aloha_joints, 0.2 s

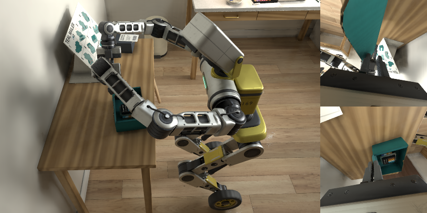R joints 102 34 -82 66 114 -93 -55, 540 -152 151, -1 42 -91, -100 -4 -1, 4. L joints 108 19 -82 62 129 -74 -40, 526 -35 250, 2 -72 -69, 100 3 0, 19. Torso joints 204. Base. Camera 357 860 985, -4 -68 -73, -100 6 0
[1.889, 0.324, -1.425, 1.088, 2.257, -1.298, -0.697, 0.18, 1.775, 0.597, -1.428, 1.152, 1.993, -1.629, -0.967, 0.04, 0.204, 0.000, 0.000, 0.000]

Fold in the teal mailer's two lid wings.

[1.887, 0.301, -1.459, 1.094, 2.220, -1.330, -0.683, 0.35, 1.778, 0.586, -1.431, 1.130, 1.996, -1.643, -0.963, 0.00, 0.204, 0.000, 0.000, 0.000]
